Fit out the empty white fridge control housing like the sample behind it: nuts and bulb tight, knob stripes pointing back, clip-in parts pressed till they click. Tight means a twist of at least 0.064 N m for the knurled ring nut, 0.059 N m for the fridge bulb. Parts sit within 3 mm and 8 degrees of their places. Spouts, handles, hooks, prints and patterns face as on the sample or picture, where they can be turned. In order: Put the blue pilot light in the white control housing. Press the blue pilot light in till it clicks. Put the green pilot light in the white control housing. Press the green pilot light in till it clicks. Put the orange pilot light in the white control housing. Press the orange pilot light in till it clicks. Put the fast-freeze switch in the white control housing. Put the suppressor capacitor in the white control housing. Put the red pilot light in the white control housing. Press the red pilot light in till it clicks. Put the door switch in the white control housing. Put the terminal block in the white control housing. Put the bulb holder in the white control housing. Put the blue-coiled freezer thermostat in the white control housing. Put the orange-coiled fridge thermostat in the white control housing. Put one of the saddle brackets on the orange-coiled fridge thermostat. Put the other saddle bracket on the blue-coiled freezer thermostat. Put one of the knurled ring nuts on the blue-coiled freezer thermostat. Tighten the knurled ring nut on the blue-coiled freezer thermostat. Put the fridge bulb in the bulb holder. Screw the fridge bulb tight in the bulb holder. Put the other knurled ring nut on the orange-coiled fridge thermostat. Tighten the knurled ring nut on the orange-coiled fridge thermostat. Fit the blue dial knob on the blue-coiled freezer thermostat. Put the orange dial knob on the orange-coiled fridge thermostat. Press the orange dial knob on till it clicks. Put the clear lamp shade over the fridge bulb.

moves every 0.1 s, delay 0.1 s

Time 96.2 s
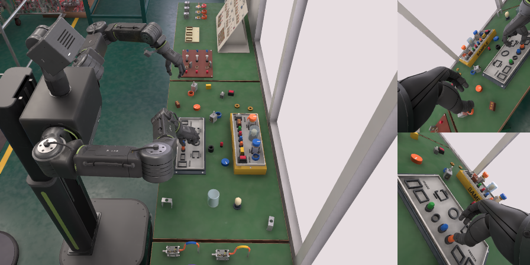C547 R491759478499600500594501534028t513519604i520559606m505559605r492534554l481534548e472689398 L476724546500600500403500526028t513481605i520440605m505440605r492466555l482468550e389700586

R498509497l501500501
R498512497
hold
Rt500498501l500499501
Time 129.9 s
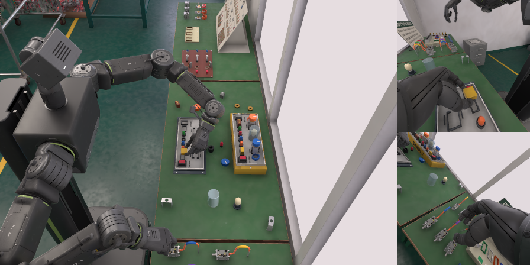C547 R477724351500600500597500525028t512519604i520559606m505560605r492534555l482533550e389699314 L491755464443582498495500600011t513477605i513444605m505463553r492465548l482466543e462700534

L504493469501499457500
L504496469502499455500
L504499472501499457500
L503500473501500459500t502488497r500499500
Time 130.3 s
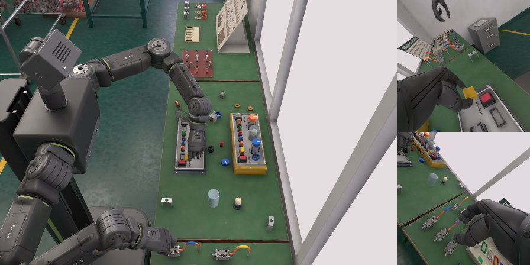C547 R477724351500600500597500525028t512519604i520559606m505560605r492534555l482533550e389700314 L494753454489599501494499600011t513477605i513444605m505463553r491465547l482465543e461689537

L501503475501501462500e506489489
L500505474501501464500e507520492
Re500498500 L502508474501500464500e507545493
L505514474500499461500e507559486
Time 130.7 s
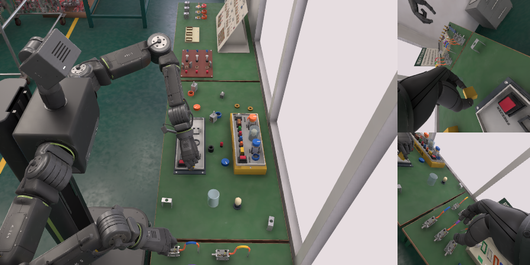C547 R477724351500600501597500525028t512519604i520559606m505560605r492534555l482533550e389699314 L497753444536593503494499600011t513477605i513444605m505463553r491464547l482465542e463685533

L505519475500499462500e504564482
L503523482500499470500e500557484
L500523491500499481500e497542490
L499517498
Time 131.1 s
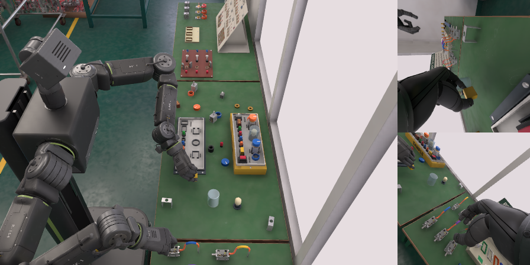C547 R477724351500600500597500525028t512519604i520559606m505560605r492534555l482533550e389699314 L500759435572570504494501600011t514477605i513444605m505463553r491464547l482465542e465705528

hold
hold
hold
hold
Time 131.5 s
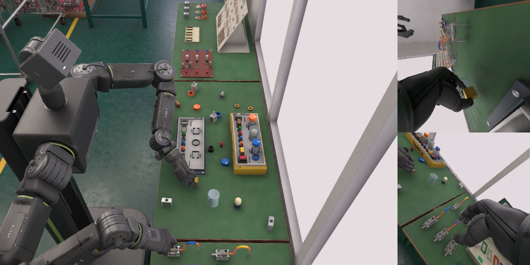C547 R477724351500600500597500525028t512519604i520559606m505560605r492534555l482533550e389700314 L500763435577564504493501600011t514477605i513444605m505463553r491464547l482465542e464710527

L500500501501500504500
L500500501502500508500
L501501501
L500503501501500504500
L499504501
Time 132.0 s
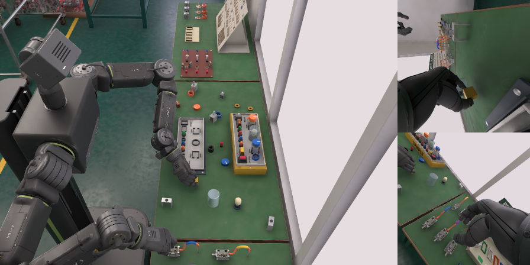C547 R477724351500600500597500525028t512519604i520559606m505560605r492534555l482533550e389700314 L500763435573569506493499600011t514477605i513444605m505463553r491464547l482465542e465708526

L499504501
L499504501
L499503501
L499502501
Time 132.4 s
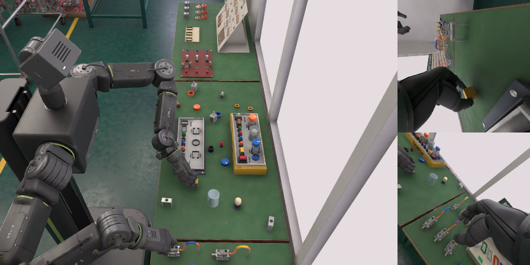C547 R477724351500600500597500525028t512519604i520559606m505560605r492534555l482533550e389700314 L500765435572569506494499600011t514477605i513444605m505463553r491464547l482465542e465709526

L499501501
hold
hold
L499500501
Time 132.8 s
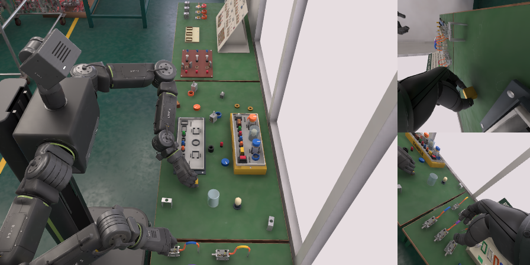C547 R477724351500600500597500525028t512519604i520559606m505560605r492534555l482533550e389700314 L500766435572569506494499600010t514477605i513444605m505463553r491464547l482465542e465709526

L499501501
hold
hold
hold
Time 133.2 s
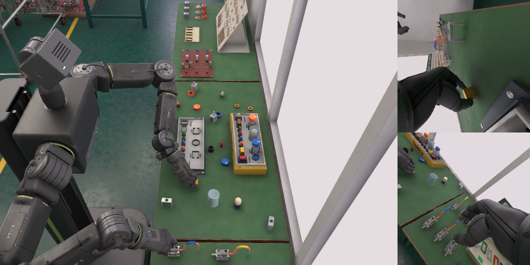C547 R477724351500600500597500525028t512519604i520559606m505560605r492534555l482533550e389700314 L500766435572569506494499600010t513477605i513444605m505463553r491464547l482465542e465709526

Lt501494499i500506499
Lt501500500i500501500
Lt500501500i500499500
Lt500502500i500499500
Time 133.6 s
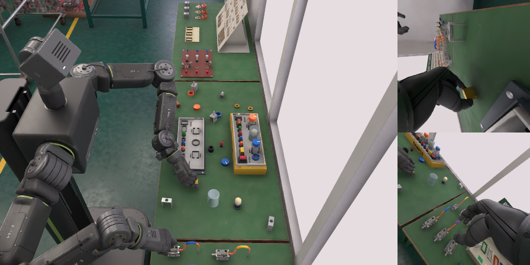C547 R477724351500600500597500525028t512519604i520559606m505560605r492534555l482533550e389700314 L500766435572569506494499600011t513477605i513443606m505463553r491464547l482465542e465709526

Lt500502500i500498500
Lt500503500i500497500
Lt500508500i500492500m500501504r500502502l500501503
Li500494500m500501506r500502503
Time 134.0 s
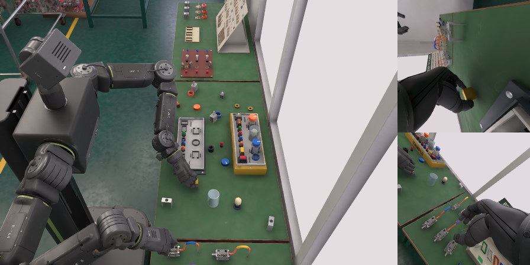C547 R477724351500600500597500525028t512519604i520559606m505560605r492534555l482533550e389700314 L500766435572569506493499600016t513480605i513440606m505463553r491464547l482465542e465710526

Lt500505500m500501507r500501505l501501505
Lm500500505r500501504l501501503
Lm500500504l500500501
Lr500500502l500500501
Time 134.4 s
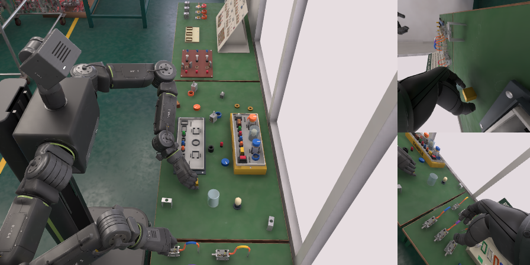C547 R477724351500600500597500525028t512519604i520559606m505560605r492534555l482533550e389700314 L500766435572569506494499600024t513486605i513435606m505464561r491466553l482467547e465710526

Lr500500502l500500501
L499498500
Lr500500502l500500501
Ll500500501
L499499501
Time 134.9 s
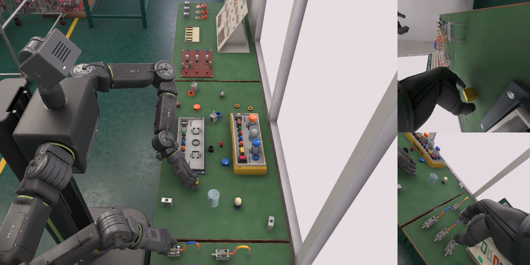C547 R477724351500600500597500525028t512519604i520559606m505560605r492534555l482533550e389700314 L500766435572569506494499600024t513486605i513435606m505464562r491466555l481467549e465709526

Ll501500501
L499493501500499500500
L499481501500497501500
L500475500499489505500
L501477499497476512500e509489483
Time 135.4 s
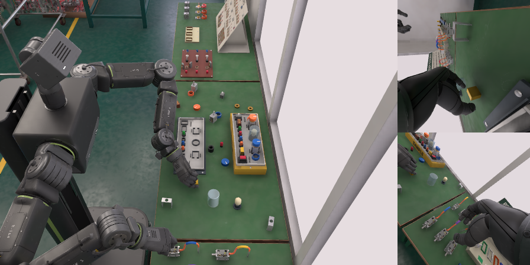C547 R477724351500600500597500525028t512519604i520559606m505560605r492534555l482533550e389700314 L500762435571570507491499600024t513486605i513435606m505464562r491466556l482467550e465708526

L502483498495465517500e511494475
L502487498493460519500e510500472
L502489499490459518500e510491473
L502490500488458517500e511475473
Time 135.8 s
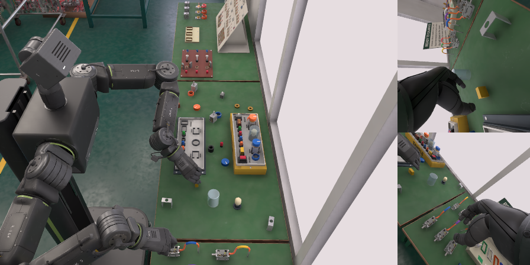C547 R477724351500600500597500525028t512519604i520559606m505560605r492534555l482533550e389699314 L501757435548584527452499588024t513486605i513435606m505464562r491466556l482467550e468705519

L502489501486458515500e510464475
Re501500500 L502490501484458513500e508459477
L502490501482459511500e505459480
Re500502500 L502491502481458509500e501460483
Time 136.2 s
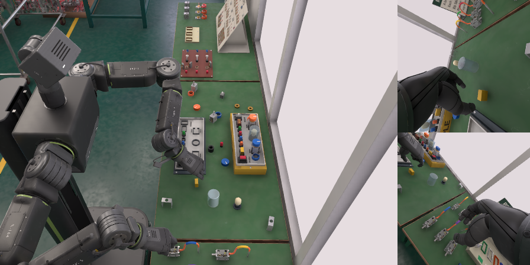C547 R477724351500600500597500525028t512519604i520559606m505560605r492534555l482533550e389699314 L501754435516595527415500552024t513486605i513435606m505464562r491466556l482467550e472695510

L502489503480458506500e499459486
L501490503479458504500e497461485
L502490503483466501500e497469487
L501494502490480500500e498481492
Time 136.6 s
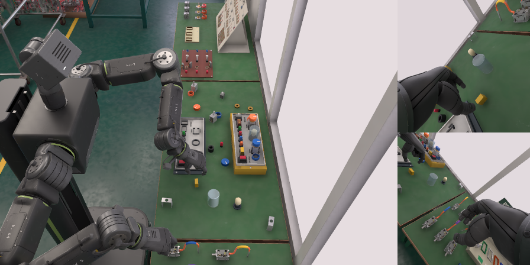C547 R477724351500600500597500525028t512519604i520559606m505560605r492534555l482533550e389699314 L501751434500600506400500504024t513486605i513435606m505464562r491466556l482467550e472681505

L500497501496492500500
hold
hold
L499500501
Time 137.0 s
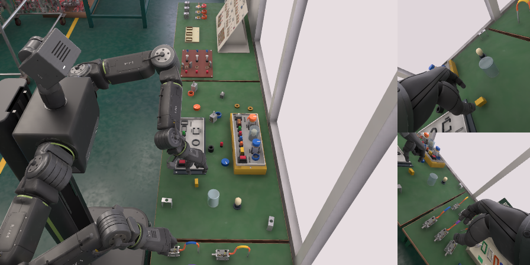C547 R477724351500600500597500525028t512519604i520559606m505560605r492534555l482533550e389699313 L501750434500600500400500492024t513486605i513435606m505464562r491466556l482467550e471676503

Lt500501500i500499500m500500501
Lt500506501i501493501m499499510
Lt500514501i504485501m499490528
Lt500520499i506479499m499465540
Lt500518498i503484498m500453533
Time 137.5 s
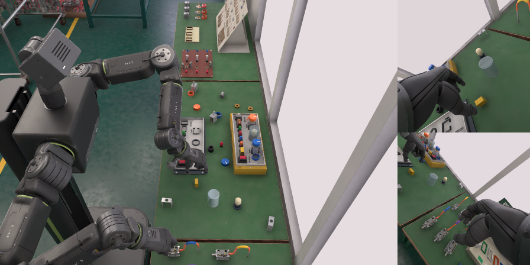C547 R477724351500600500597500525028t512519604i520559606m505560605r492534555l482533550e389699313 L501750434500600500400500492040t513496606i515424607m504461581r491466556l482467550e471676503

Li504490497m501457515
Lm501474502
Lm501489499
hold
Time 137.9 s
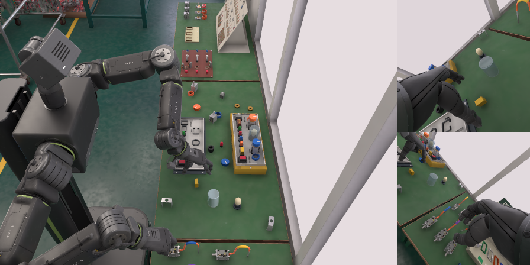C547 R477724351500600500597500525028t512519604i520559606m505560605r492534555l482533550e389699313 L501750434500600500400500492080t513510603i519413605m505412606r491466556l482467550e471676503

Lt500501500
Lt500492501i500503500m500504500
L499501501t500486501i500509500m500510500
L499503501t500487501i500509500m500512500
L499505501m500512500
